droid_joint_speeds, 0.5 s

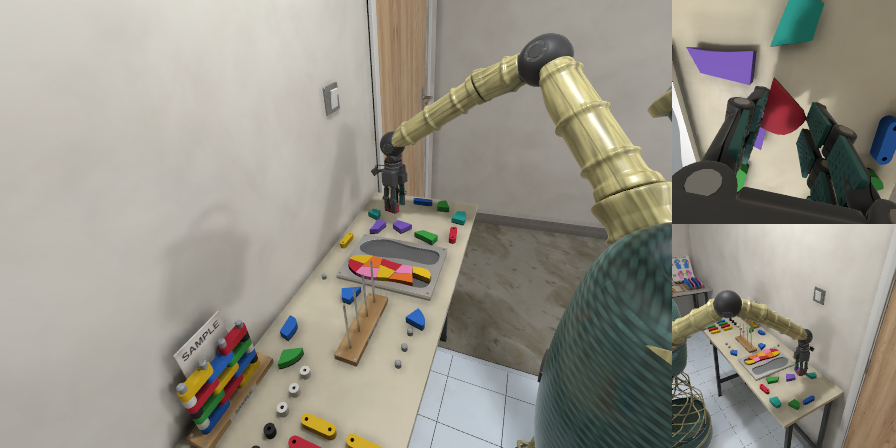R joints 140 35 7 88 -39 -55 11, 786 -500 86, 0 -1 -100, -9 -100 1, 41. Torso joints 514. Base. Camera 209 487 730, 57 -63 -53, -79 -61 -12

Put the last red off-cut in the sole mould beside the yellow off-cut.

[0.33, -0.24, -0.23, 0.66, 0.14, 0.37, 0.85, 0.65, 0.000, 0.000, 0.000, 0.000]
